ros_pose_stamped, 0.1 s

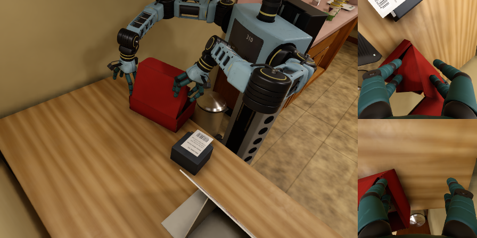R 540 -196 871, 7 -3 -100, 37 -93 5, 112, tips 18 -67 130, 19 66 131, -19 67 131, -19 -67 130. L 364 39 963, 42 -9 -90, 90 -8 43, 61, tips 19 38 131, 19 -38 131, -19 -40 131, -19 34 131. Base. Camera 714 689 1541, -34 -63 -70, -92 37 11
right_pose: {position: {x: 0.5400, y: -0.1965, z: 0.8709}, orientation: {x: 0.981, y: 0.189, z: 0.033, w: 0.020}}
right_gripper: {position: 0.1117}
right_thumb: {thumb_x: 0.0183, thumb_y: -0.0665, thumb_z: 0.1301}
right_index: {index_x: 0.0186, index_y: 0.0658, index_z: 0.1312}
right_middle: {middle_x: -0.0186, middle_y: 0.0666, middle_z: 0.1313}
right_ring: {ring_x: -0.0186, ring_y: -0.0670, ring_z: 0.1305}
left_pose: {position: {x: 0.3639, y: 0.0392, z: 0.9627}, orientation: {x: 0.722, y: 0.655, z: 0.129, w: 0.180}}
left_gripper: {position: 0.0605}
left_thumb: {thumb_x: 0.0187, thumb_y: 0.0383, thumb_z: 0.1309}
left_index: {index_x: 0.0186, index_y: -0.0384, index_z: 0.1313}
left_middle: {middle_x: -0.0186, middle_y: -0.0401, middle_z: 0.1314}
left_ring: {ring_x: -0.0186, ring_y: 0.0339, ring_z: 0.1311}
base: {forward: 0.0000, left: 0.0000, turn_left: 0.000}

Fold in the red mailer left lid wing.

right_pose: {position: {x: 0.5406, y: -0.1982, z: 0.8650}, orientation: {x: 0.981, y: 0.189, z: 0.033, w: 0.035}}
right_gripper: {position: 0.1112}
right_thumb: {thumb_x: 0.0178, thumb_y: -0.0658, thumb_z: 0.1304}
right_index: {index_x: 0.0186, index_y: 0.0657, index_z: 0.1314}
right_middle: {middle_x: -0.0186, middle_y: 0.0665, middle_z: 0.1314}
right_ring: {ring_x: -0.0186, ring_y: -0.0550, ring_z: 0.1345}
left_pose: {position: {x: 0.3779, y: 0.0472, z: 0.9703}, orientation: {x: 0.720, y: 0.659, z: 0.034, w: 0.214}}
left_gripper: {position: 0.0604}
left_thumb: {thumb_x: 0.0187, thumb_y: 0.0381, thumb_z: 0.1309}
left_index: {index_x: 0.0186, index_y: -0.0382, index_z: 0.1312}
left_middle: {middle_x: -0.0186, middle_y: -0.0362, middle_z: 0.1314}
left_ring: {ring_x: -0.0186, ring_y: 0.0273, ring_z: 0.1304}
